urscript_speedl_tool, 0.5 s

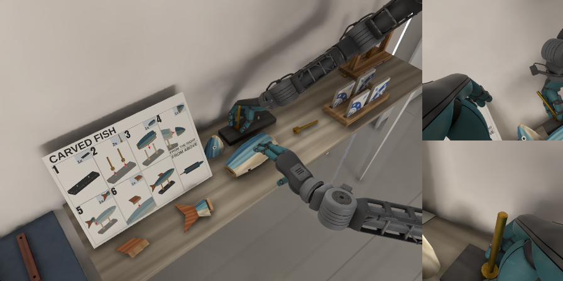R 98 877 852, -31 91 -27, -68 -1 73, 29, tips 13 24 124, 24 69 125, 6 67 124, -10 40 60. L 171 736 566, -43 71 56, 42 71 -57, 96, tips 15 12 123, 21 -106 124, 4 -106 125, -13 -107 122. Base. Camera 1716, 0 75 66, 100 0 0

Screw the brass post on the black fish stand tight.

speedl(in_tool([0.000, 0.003, 0.000, 0.27, 0.00, -0.56]), a=5) # right
rq_move(232) # right
set_thumb([0.004, 0.031, -0.006]) # right
set_index([-0.002, -0.014, -0.003]) # right
set_middle([0.001, -0.015, -0.005]) # right
set_ring([0.000, 0.000, 0.000]) # right
speedl(in_tool([0.000, 0.000, 0.000, 0.00, 0.00, 0.00]), a=5) # left
rq_move(0) # left
set_thumb([0.000, 0.000, 0.000]) # left
set_index([0.000, 0.000, 0.000]) # left
set_middle([0.000, 0.000, 0.000]) # left
set_ring([0.000, 0.000, 0.000]) # left
set_base([0.000, 0.000, 0.000])
